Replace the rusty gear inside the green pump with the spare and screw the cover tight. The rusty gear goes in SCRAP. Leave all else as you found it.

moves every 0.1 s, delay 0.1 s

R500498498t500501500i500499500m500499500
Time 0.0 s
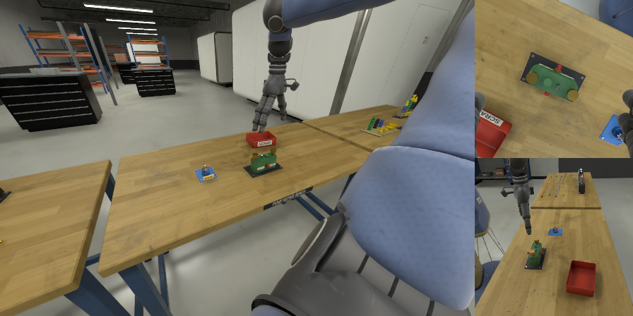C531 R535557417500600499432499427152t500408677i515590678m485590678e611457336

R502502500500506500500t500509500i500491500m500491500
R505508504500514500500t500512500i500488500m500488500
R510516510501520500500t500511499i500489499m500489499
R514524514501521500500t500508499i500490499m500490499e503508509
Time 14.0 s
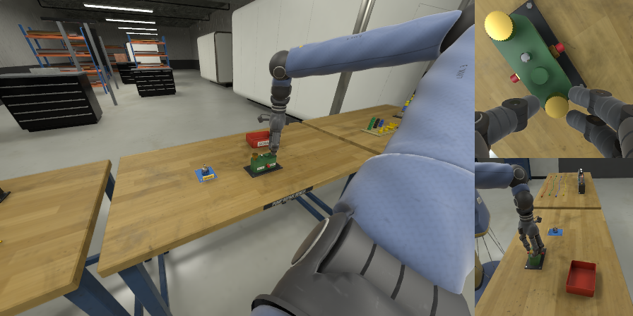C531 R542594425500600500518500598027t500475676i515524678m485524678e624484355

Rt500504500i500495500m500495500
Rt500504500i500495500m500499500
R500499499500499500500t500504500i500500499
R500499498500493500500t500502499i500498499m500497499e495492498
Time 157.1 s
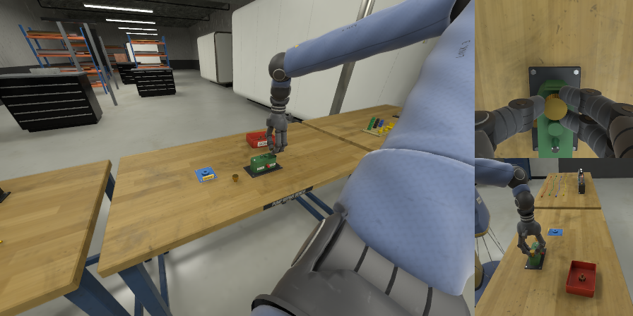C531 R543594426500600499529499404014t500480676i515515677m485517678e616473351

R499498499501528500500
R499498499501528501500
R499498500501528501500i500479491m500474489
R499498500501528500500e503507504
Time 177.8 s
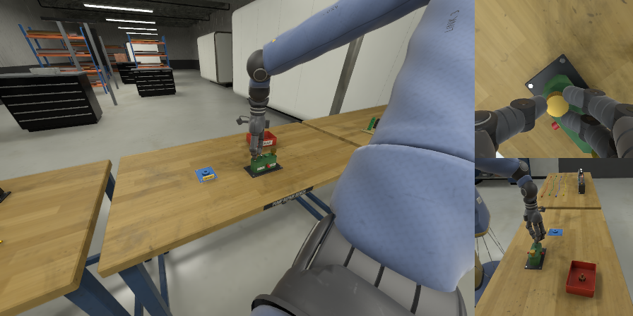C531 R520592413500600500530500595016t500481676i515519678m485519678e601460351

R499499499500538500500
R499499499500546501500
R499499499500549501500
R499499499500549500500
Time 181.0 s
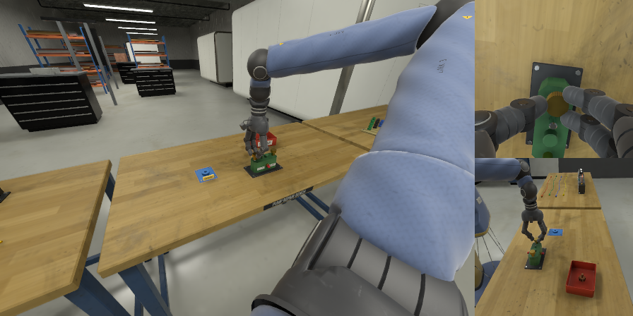C531 R520592413500600500466499594015t500481676i515520678m485519678e616485363

R499497498500525500500
hold
hold
R500498498500500500500
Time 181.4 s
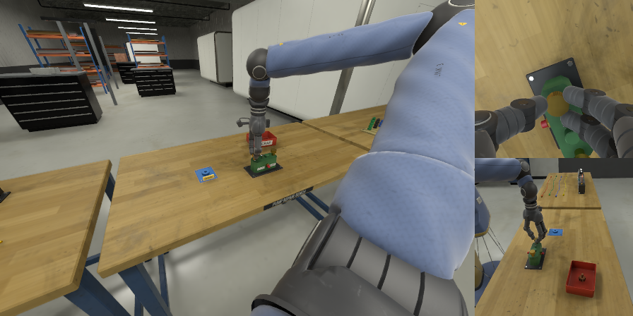C531 R520592413500600500497500600015t500482676i515520678m485519678e616486364

hold
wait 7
R500498498500499500500t500508497i500492498m500493498e499497498
R500497498500497500500t500501500i500499500m500499500e497491496
R500497499500491500500t500499500i500501500m500501500e497493497
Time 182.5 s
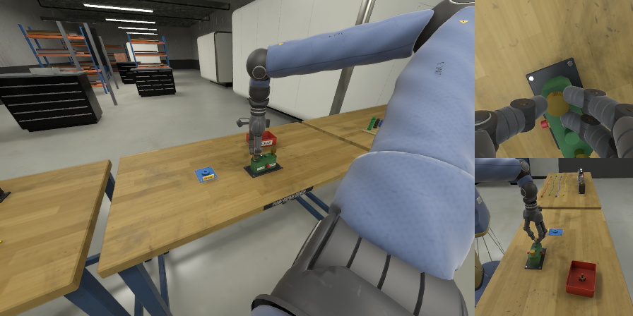C531 R520592413500600500495500600017t500481676i515521678m485520678e615484363

R500497500500484500500t500498500i500502500m500502500
R500498500500471500500t500497499i500503499m500503499
R500498500500458500500t500494500i500505500m500506500
R500498499500452500500t500493500i500504500m500506500
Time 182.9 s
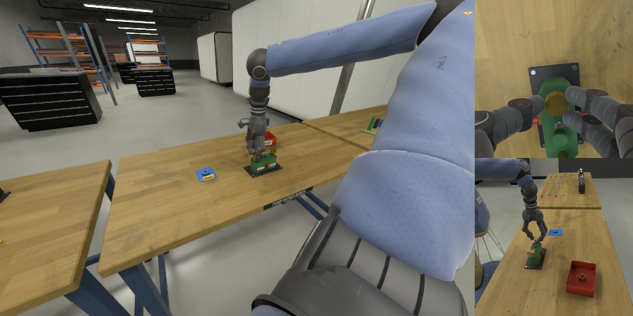C531 R520592414500600500455500589024t500477676i515524678m485523678e614481362

R501498499500452500500t500495500m500503500
R501498499500452500500t500498500e496490495
R500499500500452499500
R500499499501451499500
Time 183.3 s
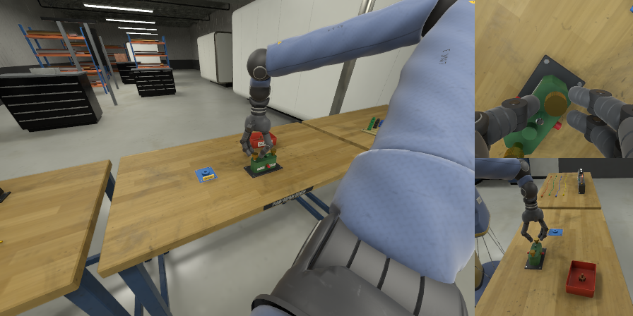C531 R520592414500600500407500537032t500472676i515526678m485526678e611476360

R500498499500451500500
R501498499500452500500
R500498500500452500500
R499498500500452500500
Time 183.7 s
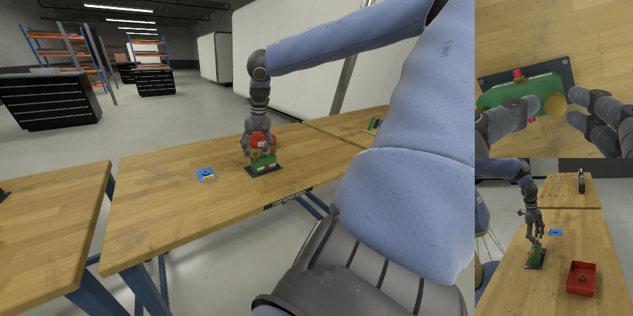C531 R520592414500600500406500466032t500472677i515526678m485526678e609472357

R499498500500452500500e492489495
R500499499500452499500
R499498499501451500500
R499498499500451500500
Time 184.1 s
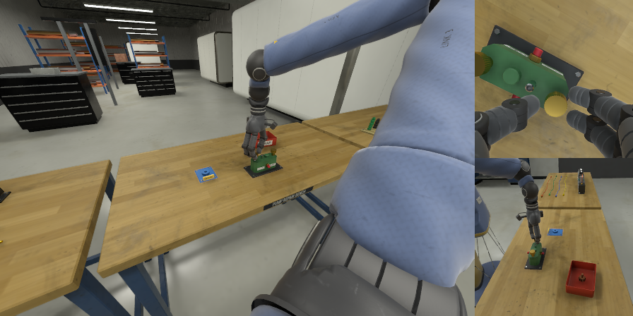C531 R520592415500600500452500412032t500472677i515526678m485526678e606467355

R500498499500452500500
R499499499500452500500
R499499498501452500500
R499498498501452500500e490488494
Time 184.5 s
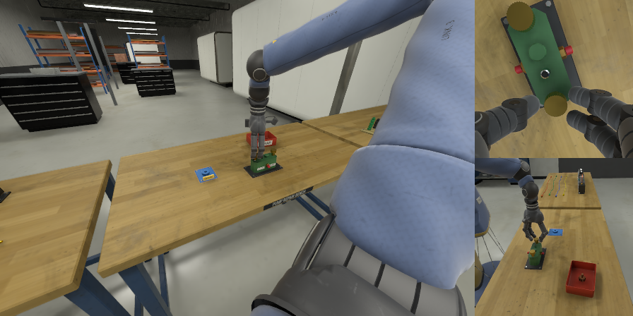C531 R520592415500600500522500402032t500472677i515526678m485526678e602462352

R499498498500451499500
R499498498500451499500
R499498498500452500500
R500498498500452500500
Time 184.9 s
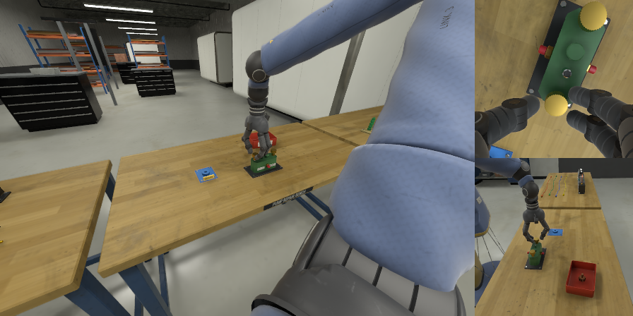C531 R520592414500600500581500442032t500472677i515526678m485526678e597457350

R500498498500452500500
R500498498500452500500
R500498497500452500500
R500499497500451500500e487490495
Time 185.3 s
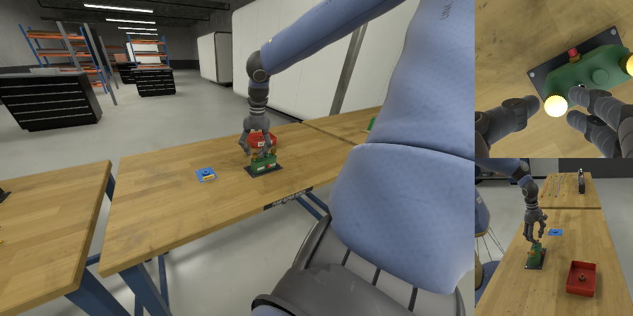C531 R519592414500600500600500510032t500472677i515526678m485526678e593452347

R500499498500451500500
R500498498500452500500
R501498498500452499500
R501498498500452500500
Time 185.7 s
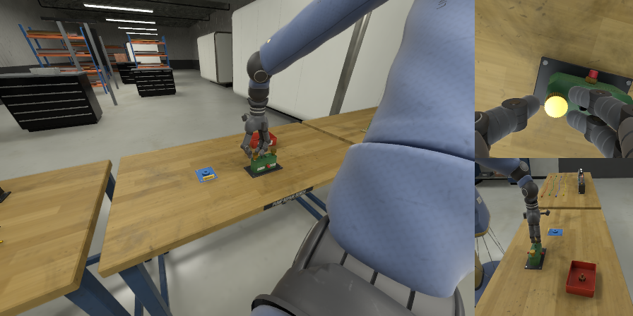C531 R520592414500600500568500573032t500472677i515526678m485526678e587447343

R501498498500453500500
R501499498500468500500
R500499498500487500500
hold
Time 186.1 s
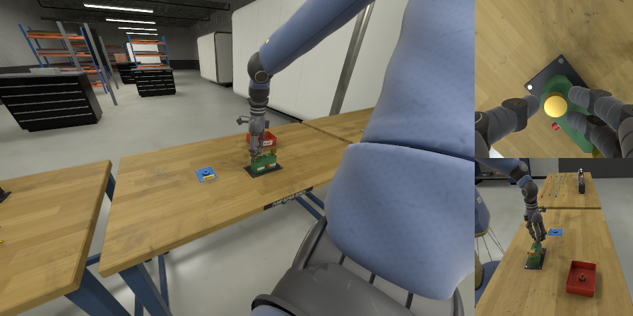C531 R520592414500600500527500596032t500472677i515526678m485526678e584444342

hold
R500499499501501500500t500502500i500497500m500498500
R500500498501502500500t500505500i500495500m500496500e508508507
Ri500495500m500496500e508509508
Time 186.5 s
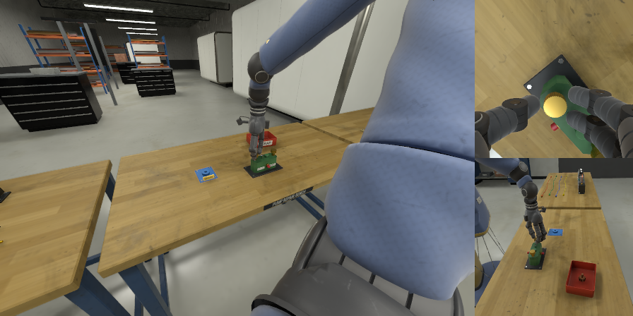C531 R520593414500600500528500596028t500474676i515524678m485525678e585445342

Rt500505500i500495500m500496500
Rt500505500i500495500m500496500
R500498499500501500500t500505500i500495500m500496500
R500498499500507500500t500499500i500499500m500496500e512511509
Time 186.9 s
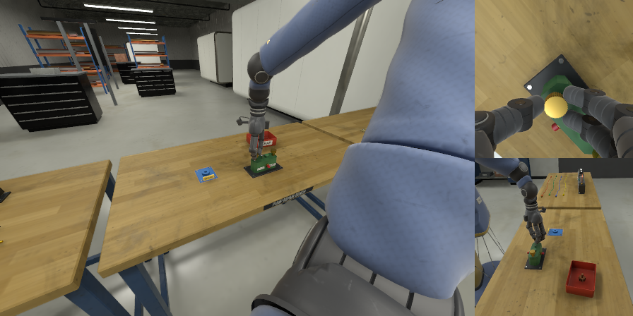C531 R520593414500600500529500596019t500479677i515519679m485521678e586446343

R500499499500515500500t500504498i500497498m500498499e524522516
R500499499500525500500t500511496i500492497m500493498e527527518
R499499499500533500500t500518493i500487495m500489496
R499498499500538500500t500519493m500489496
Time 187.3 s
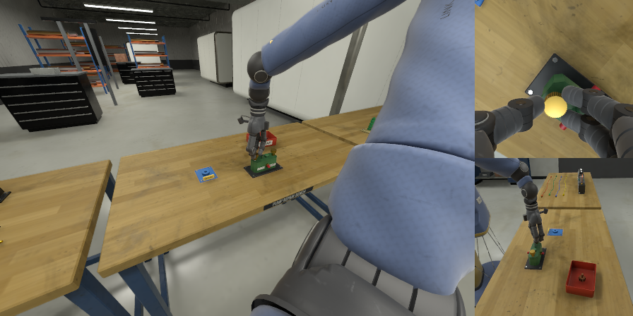C531 R520593414500600500560500580016t500479677i515518678m485519678e595454348

R499498499500543500500i500487496m500489496
R499498499501547500500
R500498500501549500500i500486495
R500498500500549501500
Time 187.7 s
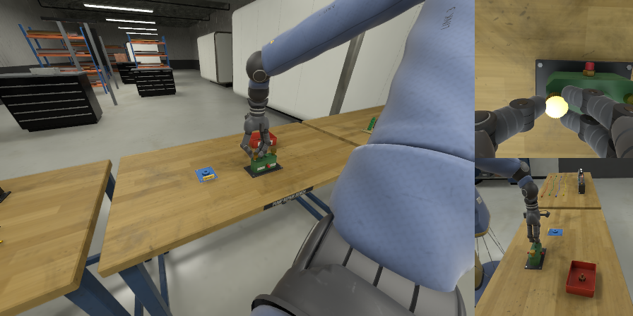C531 R519593414500600500597500524016t500480676i515518678m485519677e600459351

R500498499500548501500
R501498499500548500500
R500499499500549500500
R500499499500549500500e508512508
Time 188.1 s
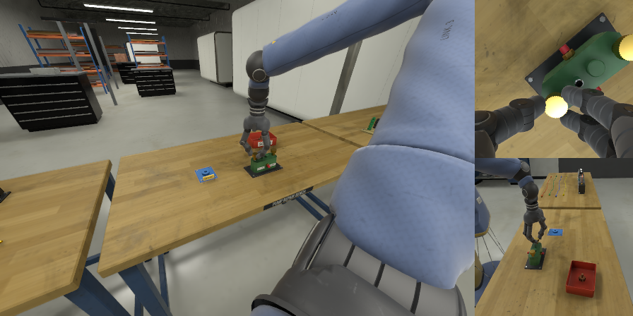C531 R519593414500600500589500454015t500480677i515518678m485519677e604465354

R501498499501548501500
R501499499501548500500
R501499499500549500500
R501499498500548501500
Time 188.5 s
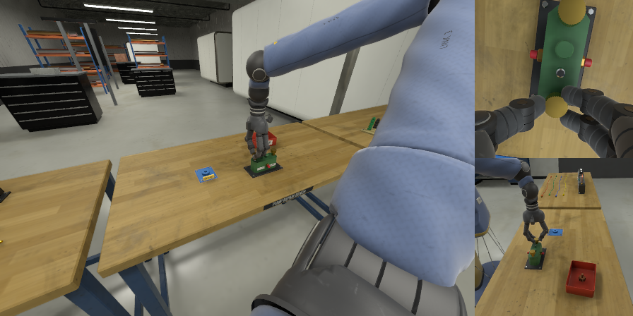C531 R520593415500600500536500407015t500480677i515518678m485518677e607470357

R501498498500546501500e506509505
R501498498500545500500e500501502
R501499498500546500500
R501499498501548500500
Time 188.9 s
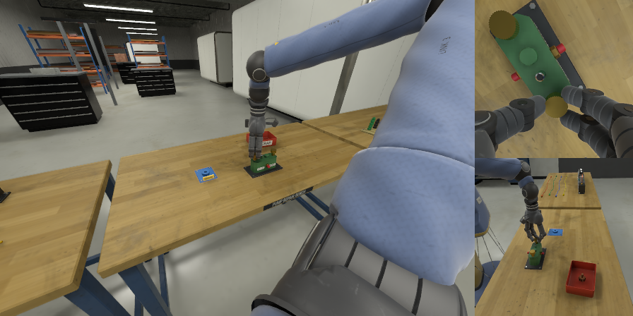C531 R520593415500600500468500405015t500480677i515518678m485518677e609472358

R501499498500549500500e507512506
R500499497500548501500
R500499497500548500500
R500499497500549500500
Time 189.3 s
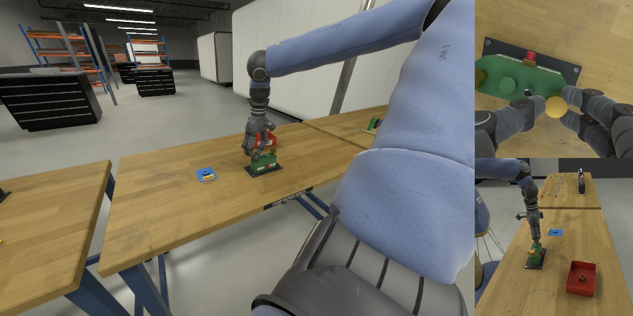C531 R520593414500600500413500450015t500480677i515518678m485518677e612477360

R500499497500549500500
R500499497501548500500
R500499497501548500500e505511505
R500499497500549501500
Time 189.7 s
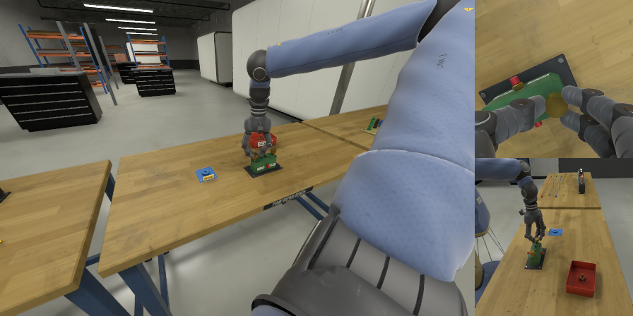C531 R520593414500600500402500520015t500480677i515518678m485518677e614481362

R499499497500549501500
R499499498500547500500
R499499498500546500500e500505504
R499499498500546500500e496490496
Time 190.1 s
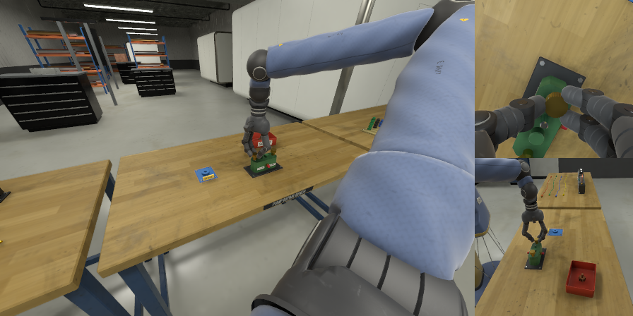C531 R520593414500600500439500579015t500480677i515518678m485518677e615485363

R499499498500546500500e496491497
R499499498501546500500
R500499499501532501500
R500499499500513501500
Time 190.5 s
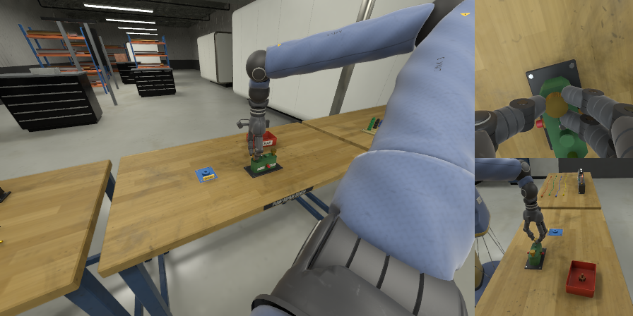C531 R520593414500600500495500600015t500480677i515518678m485519677e615483363

hold
hold
Rt500511496i500492498m500493498e497494498
R500498499500497500500t500502500i500499500m500499500e494487494
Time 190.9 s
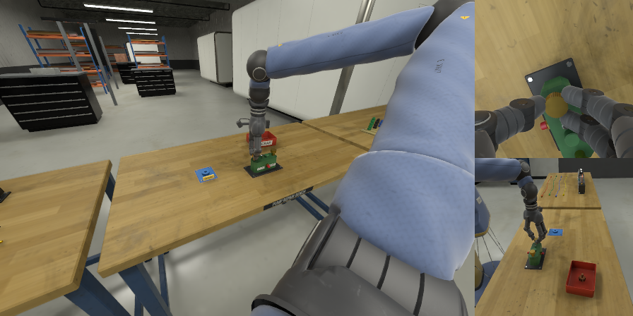C531 R520593414500600500498500600016t500480677i515518678m485519678e614482362

R500497498500491500500t500499500i500501500m500501500e492482491
R500496499500484500500t500498500i500502500m500502500
R500496499501471500500t500497499i500503499m500503499
R501496499501458500500t500494499i500506499m500506499
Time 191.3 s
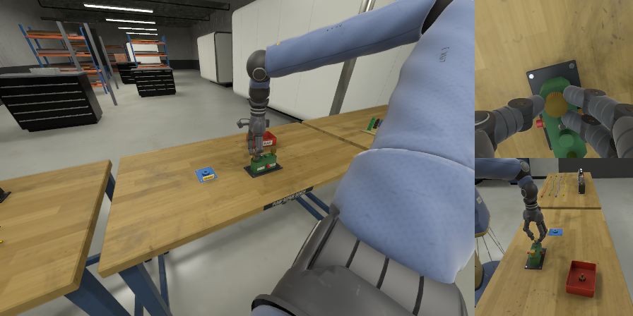C531 R520593414500600500472500596021t500477677i515521678m485521678e612476359

R501497499500453499500t500494499m500506500e494489495
R501498499500452499500t500496500m500504501
R500498499500452499500t500499500
R500499499500453500500e500500500
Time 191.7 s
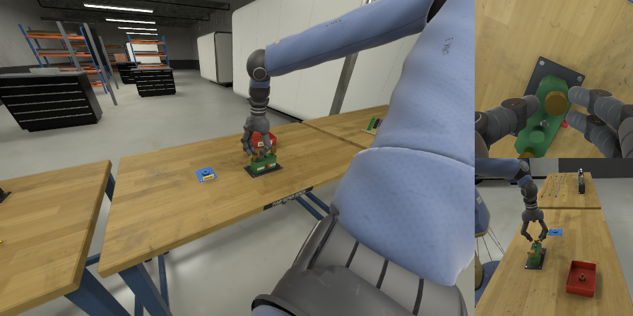C531 R520592414500600500416500554032t500472676i515526678m485527678e609471357

R501499500500455500500
R501498500500454500500
R500498499500452499500
R499498499500451499500
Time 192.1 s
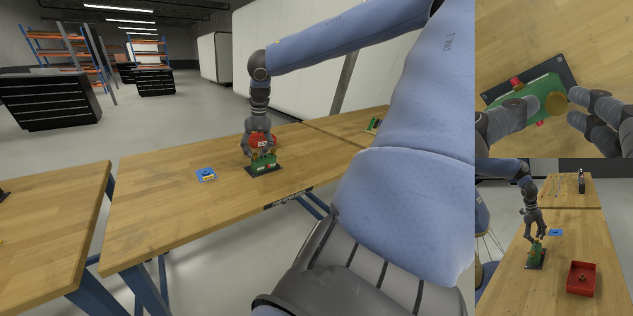C531 R520592414500600500401500488032t500472676i515526678m485527678e607468355

R499498499500452500500
R500498500500452500500
R500498499500451500500
R499498499500451500500e490489496
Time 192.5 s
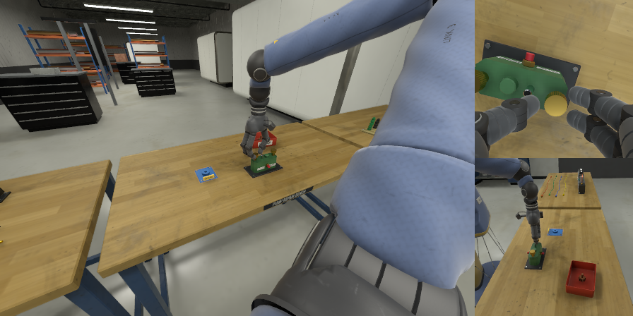C531 R520592415500600500434500425032t500472676i515526678m485527678e604464353

R499498499501451499500
R499498499501452499500
R499499499500452500500
R500499499500451500500
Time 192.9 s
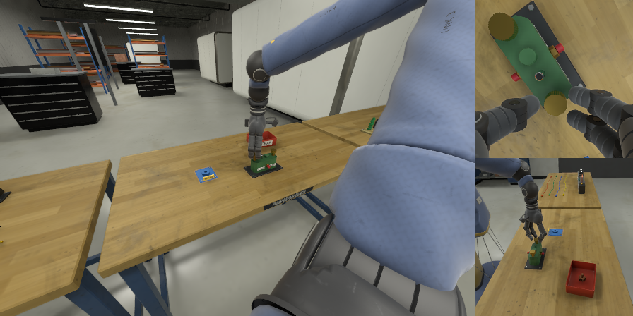C531 R520592415500600500501500400032t500472676i515526678m485527678e599459351

R499498498500451500500e489489495
R499498498500452500500
R499498498500452499500
R499498498500451499500
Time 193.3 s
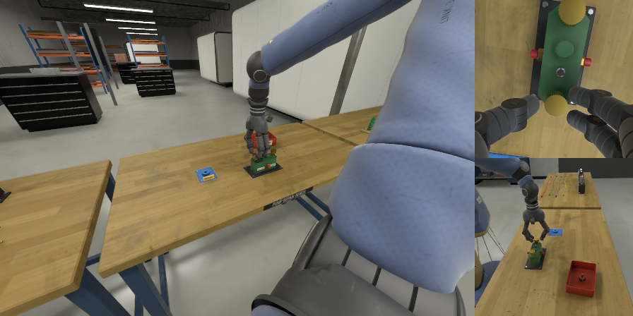C531 R520592415500600500567500426032t500472676i515526678m485527678e594454348

R499498498500451500500e488491494
R500498498500452500500
R500498497500452500500
R500498497500451500500
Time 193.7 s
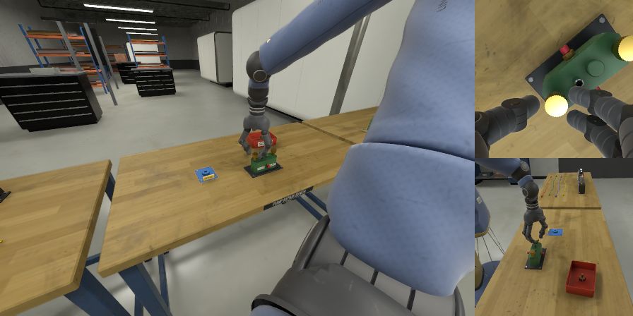C531 R519592414500600500599500489032t500472676i515526678m485527678e588448344

R501499497500451500500
R501498498500452500500e486490495
R500498498500452500500
R500498498500451499500
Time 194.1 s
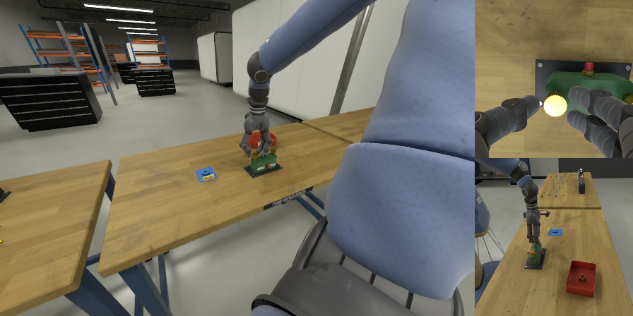C531 R520592414500600500582500558032t500472676i515526678m485527678e583444341

R501499498500451499500e492496499
R501499498500452500500e499500501
R501499498500464500500e503502503
R501498498500483500500
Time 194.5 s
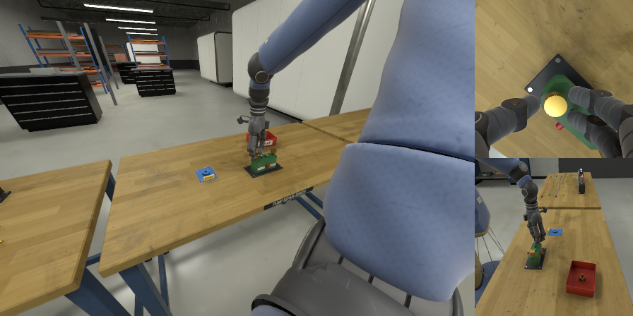C531 R520592414500600500529500596032t500472676i515526678m485527678e580442340

hold
R499498499
hold
hold
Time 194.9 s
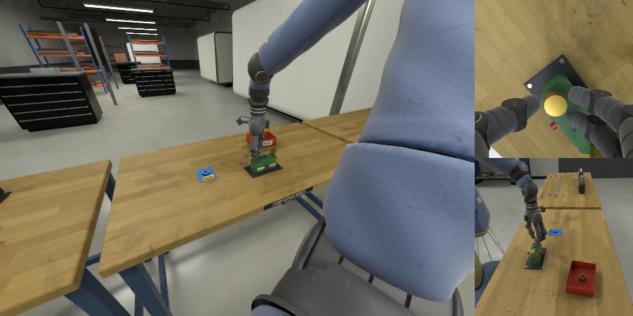C531 R520592414500600500525500597032t500472676i515526678m485527678e581442340

R500500498500501500500t500504500i500496500m500495500e506506506
R500501498501502500500e510510509
Rt500504500i500496500m500495500
Rt500504500i500496500m500495500
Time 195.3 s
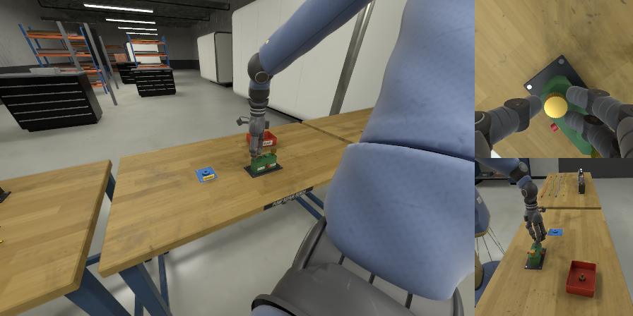C531 R520593414500600501527499596024t500476676i515523678m485522678e583444341

R500499499t500504500i500496500m500495500
R500499499500501500500t500504500i500496500m500495500
R500499499500507500500t500499500i500496500m500500499e513512510
R500499499500515500500t500501500i500501500m500498499e526522516
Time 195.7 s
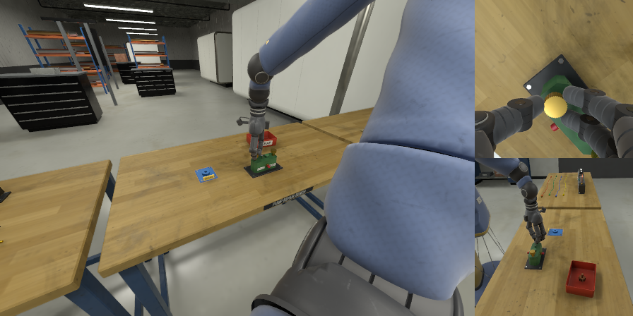C531 R520593414500600501531499595019t500478677i515519678m485520679e586446343

R500499499500525501500t500507497i500496498m500493497e529526518
R499499498500534500500t500514495i500492497m500488496
R499499498500539500500t500518493i500488496m500486496
R498498499500543500500
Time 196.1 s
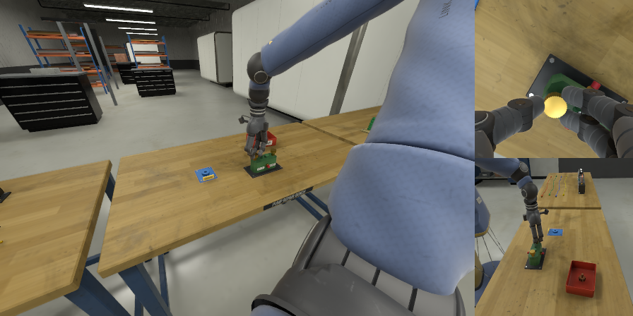C531 R520593414500600500570500571016t500480676i515518677m485518678e594453347

R499498499500546500500m500486495
R500498499500548501500
R500498499501549501500
R500498499501549501500
